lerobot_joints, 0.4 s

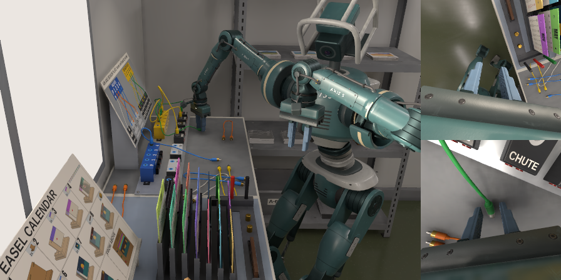R joints -13 117 -70 83 -12 34 -72, 121 -687 24, -4 0 -100, 1 -100 0, 32. L joints 114 47 -81 121 118 -104 -82, 331 165 322, 0 1 -100, 34 -94 0, 32. Torso joints 380. Base. Camera 1121 914 807, -50 -76 -41, -84 54 2
{"right_j1.pos": -13.4, "right_j2.pos": 116.8, "right_j3.pos": -70.3, "right_j4.pos": 83.5, "right_j5.pos": -11.9, "right_j6.pos": 33.8, "right_j7.pos": -71.9, "right_grip.pos": 29, "left_j1.pos": 113.9, "left_j2.pos": 47.2, "left_j3.pos": -80.9, "left_j4.pos": 120.6, "left_j5.pos": 118.1, "left_j6.pos": -104.0, "left_j7.pos": -81.7, "left_grip.pos": 29, "t1.pos": 380.0, "forward.pos": 0.0, "left.pos": 0.0, "turn_left.pos": 0.0}

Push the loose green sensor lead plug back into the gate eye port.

{"right_j1.pos": -13.4, "right_j2.pos": 115.8, "right_j3.pos": -70.3, "right_j4.pos": 83.1, "right_j5.pos": -12.0, "right_j6.pos": 32.9, "right_j7.pos": -72.0, "right_grip.pos": 29, "left_j1.pos": 113.9, "left_j2.pos": 47.2, "left_j3.pos": -80.9, "left_j4.pos": 120.5, "left_j5.pos": 118.1, "left_j6.pos": -104.1, "left_j7.pos": -81.7, "left_grip.pos": 29, "t1.pos": 380.1, "forward.pos": 0.0, "left.pos": 0.0, "turn_left.pos": 0.0}
